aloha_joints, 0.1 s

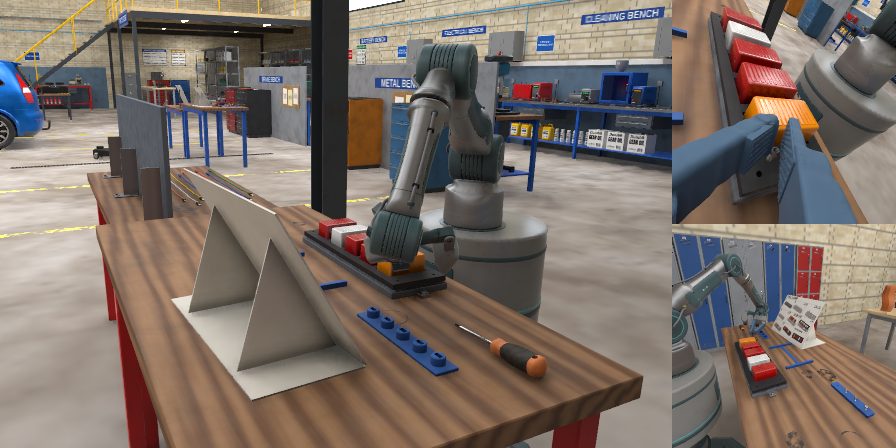R joints -34 53 87 -16 105 -23, 404 173 949, -58 -71 -40, -81 55 19, 8. Torso joints 173. Base. Camera 1087 1058 1301, -50 -83 -25, -86 51 1
[-0.595, 0.929, 1.511, -0.280, 1.835, -0.407, 0.08, 0.173, 0.000, 0.000, 0.000]

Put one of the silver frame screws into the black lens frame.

[-0.594, 0.955, 1.508, -0.279, 1.809, -0.401, 0.08, 0.173, 0.000, 0.000, 0.000]
